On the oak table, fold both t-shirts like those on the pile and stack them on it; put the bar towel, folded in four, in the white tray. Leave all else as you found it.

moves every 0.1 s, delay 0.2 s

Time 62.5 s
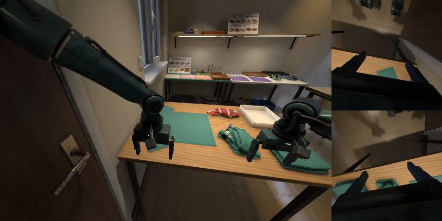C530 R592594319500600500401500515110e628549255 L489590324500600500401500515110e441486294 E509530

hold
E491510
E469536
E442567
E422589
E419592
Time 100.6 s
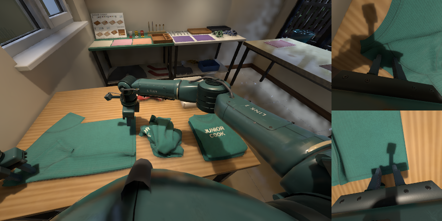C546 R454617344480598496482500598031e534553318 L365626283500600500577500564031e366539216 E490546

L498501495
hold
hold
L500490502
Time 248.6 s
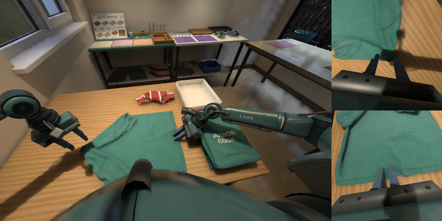C546 R510623325433573489482499598013e609565294 L417604307513599503430511430042e368532246 E490546

L524508498498486506500
L521507498498488505500
L515505499499492503503
L508503500499496501500
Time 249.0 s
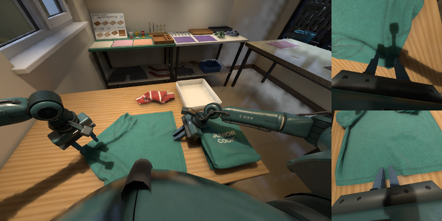C546 R510623325433573489482499598013e609565294 L427607306503600501446503416042e372530257 E490546

hold
hold
L500500500
hold
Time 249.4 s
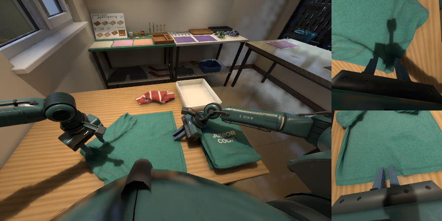C546 R510623325433573489482499598013e609565294 L431608305500600500453500412045e375530262 E490546

hold
L501504501500499500497
L502509501500498500500
L503515500500497500497
L504518500500496500495e504503508
L503519500500496500500e505506508
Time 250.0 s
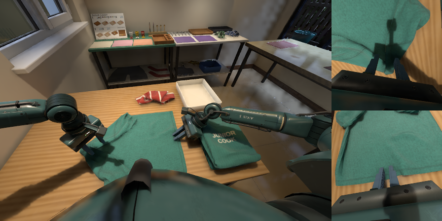C546 R510623325433573489482499598013e609565294 L432610305500600500454500411042e375531263 E490546

L502519500500497500500e503507506
L502520500500497500500
L501519501
L500516500500499500500
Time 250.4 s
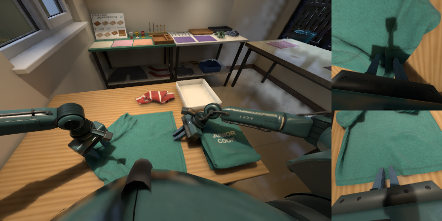C546 R510623325433573489482499598013e609565294 L433619305500600499459499409037e377534266 E490546

L500510501
L500506501
hold
L500500500500500500497
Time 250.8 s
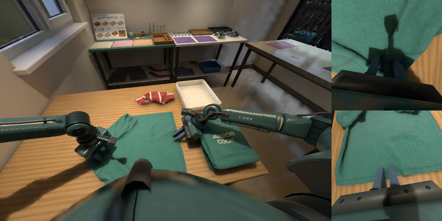C546 R510624325433573489483499598013e609566294 L433626305500600500461500408037e378538268 E490546

L500500500500500500509
hold
hold
hold
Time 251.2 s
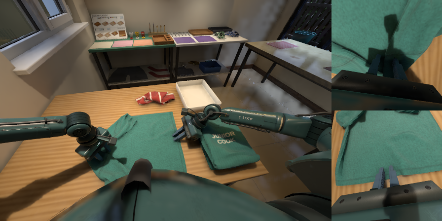C546 R510624325433573489483499598013e609566294 L433627305500600500461500408035e378539268 E490546

hold
L500501499500500500495
L499501498500500500490
L499501498
L499500498500500500494
L499501498
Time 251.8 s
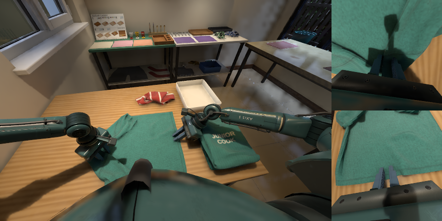C546 R510624325433573489483499598013e609566294 L433627304500600500461500408026e377539267 E490546

L499501498500500500495
L499501497
L498500498500500500492
L498501498500500500492
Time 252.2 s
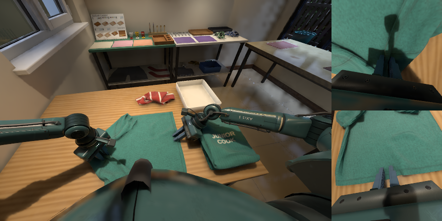C546 R510624325433573489483499598013e609566294 L433627303500600500461500408015e377539266 E490546

L499501498
L499501498500500500495
L499500498
hold
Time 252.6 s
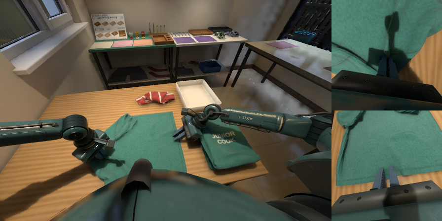C546 R510624325433573489483499598013e609566294 L432627302500600500461500408004e376539265 E490546

L500501500
L500501500
L500500500
L499495499500501500500
L499490498500503500500
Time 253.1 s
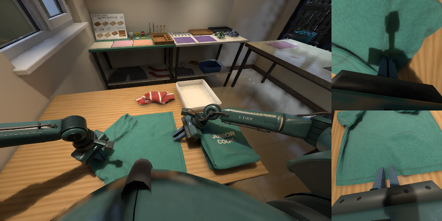C546 R510624325433573489483499598013e609566294 L432627301500600500461500408002e376539265 E490546

L497485497500505500500
L496482495499506500500
L494482492499507500500
L492484490500509500500
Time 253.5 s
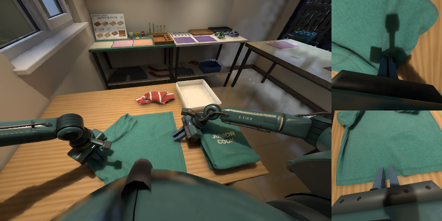C546 R510624325433573489482499598013e609566294 L431623300500600500457500410002e374537262 E490546

L491486488500510500500
L489489486500510500500
L490492488500508500500
L492495491500506500500
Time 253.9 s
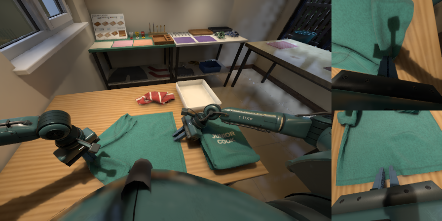C546 R510624325433573489482499598013e609566294 L428615296500600500446500416002e371534255 E490546

L496498495
hold
hold
hold
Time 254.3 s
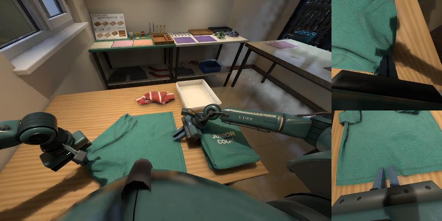C546 R510624325433573489483499598013e609566294 L425613292500600500439501421002e368534248 E490546

hold
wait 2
L497498496500504500500
L494496490500507499500
L491495484500511497500
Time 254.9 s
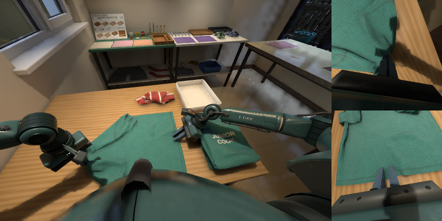C546 R510624325433573489483499598013e609566294 L425613291500600500438500421002e368534248 E490546

L489495480501514496500
L489497479502515497500
L489500479502515497500
L490504481503515497500
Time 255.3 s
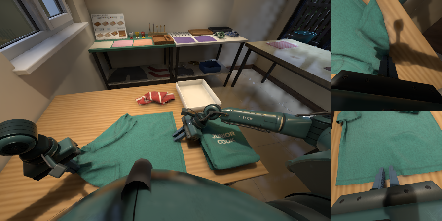C546 R510624325433573489482499598013e609566294 L420610284505600501425505434002e366535236 E490546

L490508482504514497500e502512458
L491511483505514496500e505512459
L492514485505514496500e507508463
L494517487504512497500
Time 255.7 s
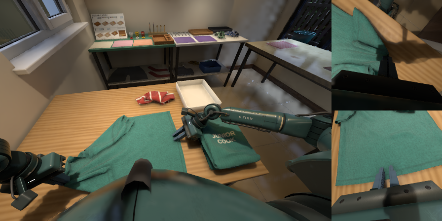C546 R510623325433573489482499598013e609565294 L416612275511599505413512452002e366538217 E490546

L495519489504509497500
L497517492503506497500
L498513495502503498500
L499508497500502499500
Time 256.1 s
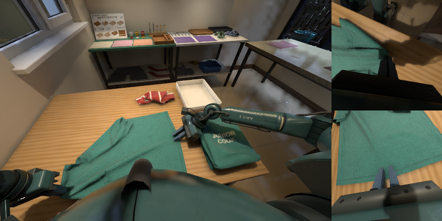C546 R510623325433573489482499598013e609565294 L414619269517598510407520468002e368541204 E490546

L499503499
L500500501500500500500
hold
hold
hold
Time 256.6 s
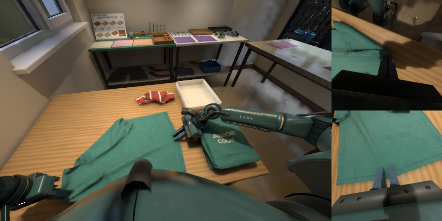C546 R510623325433573489482499598013e609565294 L413622268519598510407521470002e369541202 E490546

hold
L499500500500500500510
L499501500500500500506
L500501500500500500513
L501501501
L501502501500500500513
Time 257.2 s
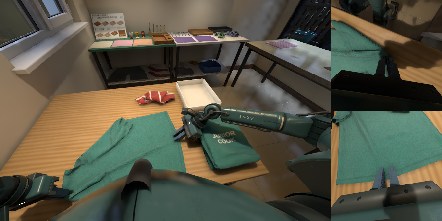C546 R510623325433573489482499598013e609565294 L413622268519598510407521470011e369541202 E490546

hold
hold
hold
L497489500499503501503
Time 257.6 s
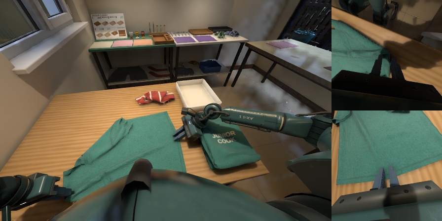C546 R510623325433573489482499598013e609565294 L413623269519598511407521470024e369541202 E490546

L495478500499506502506
L496474501500510503500
L498475504500513504500
L502480509499514505500
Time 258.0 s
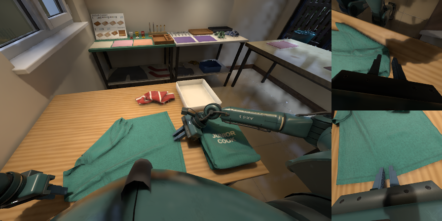C546 R510623325433573489482499598013e609565294 L412616268518598509405519476030e369541200 E490546

L506487514499515504503
L510491519500515503500
L512492523500515504500
L514493525499515504500
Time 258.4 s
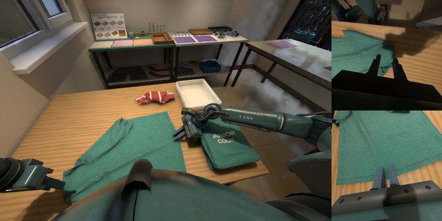C546 R510623325433573489482499598013e609565294 L413609273513599505401513497033e368540206 E490546

L516494527499515504500
L517496527500515504500
L516498527500515503503
L515500526500515503500
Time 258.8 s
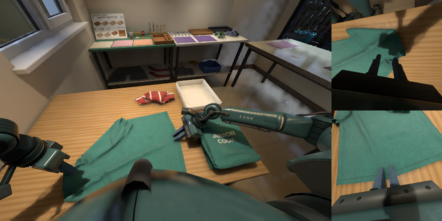C546 R510623325433573489482499598013e609565294 L420606284508600502402507520033e365537227 E490546

L516502525500516502500
L516506525500516502500
L517510526500515502500
L518513527500515502500
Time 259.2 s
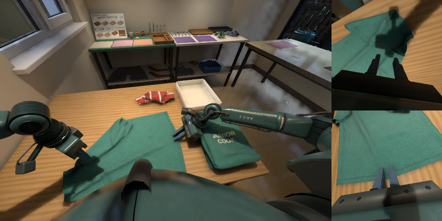C546 R510623325433573489482499598013e609565294 L427606295504600500410504543036e368535246 E490546

L518515527501515502500
L514514522501512501500
L510511516500509501500e511500519
L505506509
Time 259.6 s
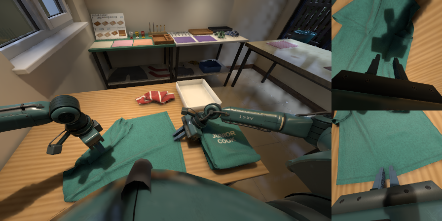C546 R510623325433573489482499598013e609565294 L434612307501600500422501562036e375536263 E490546

hold
L500500500
hold
L500500500
L500504500
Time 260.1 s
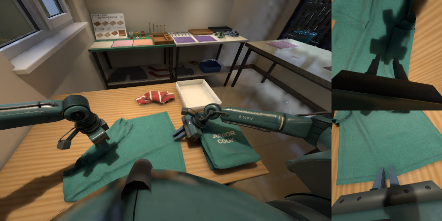C546 R510623325433573489482499598013e609566294 L436614310500600500425500567036e378536269 E490546

L501508499
L502513499
L502517499
L501519500
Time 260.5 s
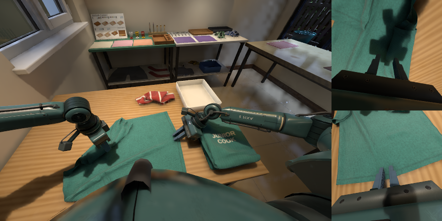C546 R510623325433573489482499598013e609566294 L436616309500600500425500566036e378537269 E490546

L500518500
L500514500
L500511500
hold
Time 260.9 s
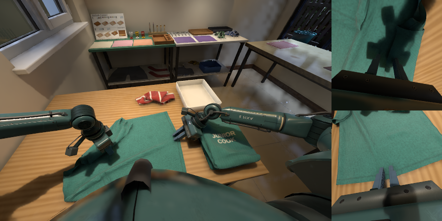C546 R510623325433573489482499598013e609566294 L437624309500600499425500567036e379541270 E490546

hold
hold
L500501501
L500501501500500500495
L499501502
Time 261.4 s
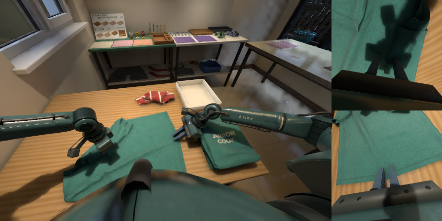C546 R510623325433573489482499598013e609566294 L437626309500600500425500567036e380542270 E490546

L498501502500500500492
L498501502
L498500502500501500495
L497500503
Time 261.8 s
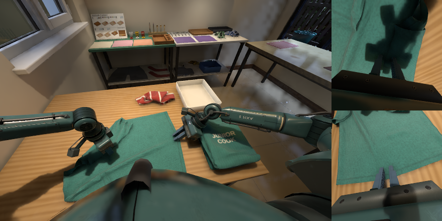C546 R510623325433573489482499598013e609566294 L436626310500600500425500567025e380542270 E490546

L498501503500500500495
L498501502
L498501502500500500492
L498501503500500500493
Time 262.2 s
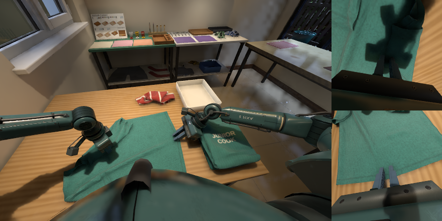C546 R510623325433573489482499598013e609566294 L435626311500600500426500567015e379542270 E490546

L498501502499500500495
L498501502
L498500502500500500500
hold
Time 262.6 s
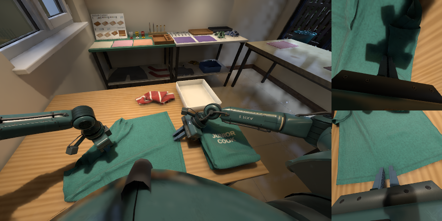C546 R510623325433573489482499598013e609566294 L434626311500600499426500567002e379542270 E490546

L500501501
hold
L500497501500499500500
L498491502
L496484504500497500500
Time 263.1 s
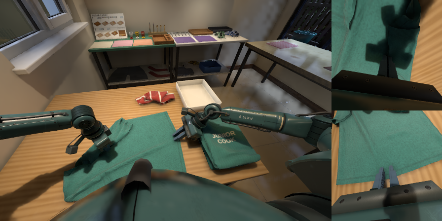C546 R510623325433573489482499598013e609566294 L434626312500600500426500567002e379542270 E490546

L494478506500496500500e497487497
L492477508500495500500
L490479510500494500500
L488481511501493500500
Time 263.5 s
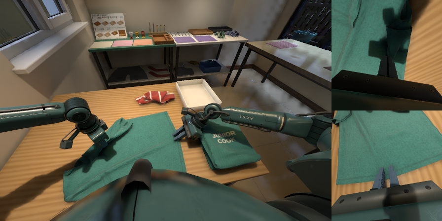C546 R510623325433573489482499598013e609565294 L432617314500600500423500563002e378538268 E490546

L486482514502493500500
L484484516502493500500
L482486518502493500500
L482489517502493501500
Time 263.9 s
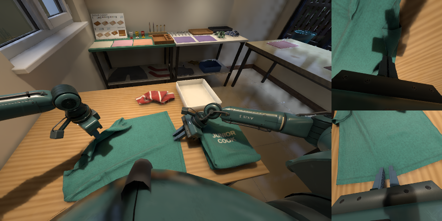C546 R510623325433573489482499598013e609565294 L426609319500600502416499555002e376534266 E490546

L485493514502495501500
L491497509501497500500
L496499504
hold
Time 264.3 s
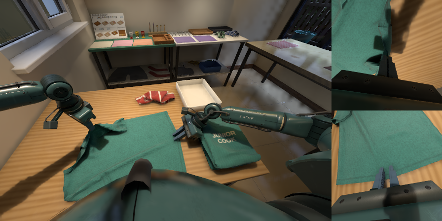C546 R510623325433573489482499598013e609565294 L419605325499600505412497547002e376533264 E490546

hold
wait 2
L496501505500498499500
L490501509501495498500
L485503514501493497500
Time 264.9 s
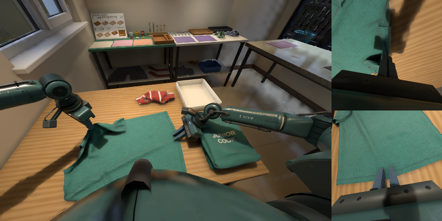C546 R510623325433573489482499598013e609565294 L418605326499600505412497547002e376533264 E490546

L482505517501491496500e500501500
L482507518501491495500
L482508518502491495500
L483510518501490495500
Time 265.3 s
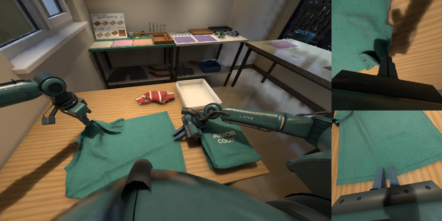C546 R510623325433573489482499598013e609565294 L411606332504600506407501536002e375534264 E490546

L484512518500490495500
L485514518500491494500
L486517517500491494500
L488519515500492495500
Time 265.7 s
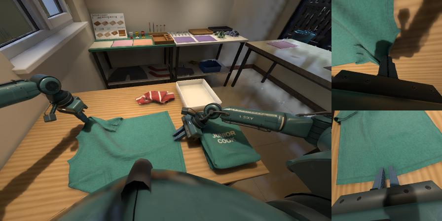C546 R510623325433573489482499598013e609565294 L404611340511599508403509522002e376537266 E490546

L491520513500493496500
L493518510501495496500
L495514506500497497500
L498507503
